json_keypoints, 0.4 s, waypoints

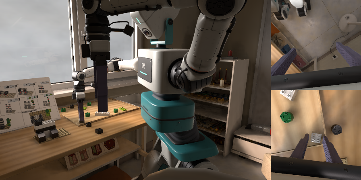R 433 -372 40, 0 0 -100, -13 99 0, 45. L 355 260 316, 0 0 -100, 0 100 0, 128. Base. Camera 393 811 467, -24 -95 -22, -97 25 0
{"right": {"points": [433.0, -371.6, 159.9, 437.1, -403.8, 39.9, 428.7, -339.8, 39.8]}, "left": {"points": [355.1, 260.1, 436.3, 355.1, 334.1, 316.3, 355.1, 186.1, 316.3]}, "base": [0.0, 0.0, 0.000]}

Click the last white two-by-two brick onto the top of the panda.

{"right": {"points": [433.1, -372.5, 147.9, 434.6, -384.0, 27.8, 431.1, -359.7, 27.9]}, "left": {"points": [355.0, 261.0, 436.6, 355.0, 335.0, 316.6, 354.9, 187.0, 316.6]}}
